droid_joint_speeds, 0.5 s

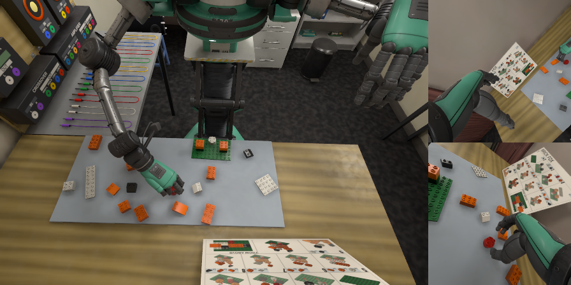R joints 49 41 -57 79 81 -54 -40, 537 -154 76, 1 -1 -100, 47 88 0, 44, tips 15 17 124, 24 76 125, 6 76 125, -10 41 66, -22 39 60. L joints 80 61 -37 109 79 -99 25, 458 261 486, 0 0 -100, -97 25 0, 96, tips 15 12 123, 21 -106 124, 4 -106 125, -13 -107 122, -28 -104 102. Torso joints 345. Base. Camera 773 -18 739, -53 1 -85, -3 100 3

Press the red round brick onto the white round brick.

[-0.06, -0.06, -0.02, -0.10, -0.07, 0.11, 0.01, 0.54, 0.000, 0.000, 0.000, 0.000, 0.000, 0.000, 0.000, 0.000, 0.000, 0.000, 0.000, 0.000, 0.000, 0.000, 0.000, 0.00, 0.00, 0.00, 0.00, 0.00, 0.00, 0.00, 0.00, 0.000, 0.000, 0.000, 0.000, 0.000, 0.000, 0.000, 0.000, 0.000, 0.000, 0.000, 0.000, 0.000, 0.000, 0.000, 0.000, 0.000, 0.000, 0.000]
